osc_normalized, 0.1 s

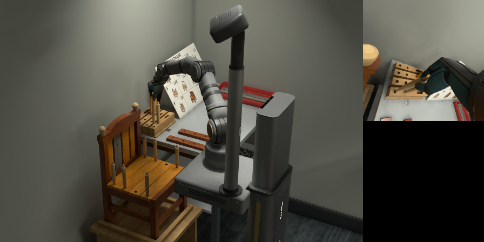R 582 -310 523, 1 0 -100, 86 -51 1, 5, tips 13 27 104, 13 51 105, 5 37 54. Base. Camera -818 1865 1782, 44 -77 -47, -87 -50 0

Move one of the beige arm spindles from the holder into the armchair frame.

[0.000, 0.000, 0.000, 0.000, 0.000, 0.000, 1.00, 0.007, -0.002, 0.005, 0.000, 0.000, 0.000, 0.000, 0.007, -0.003, 0.000, 0.000, 0.000]
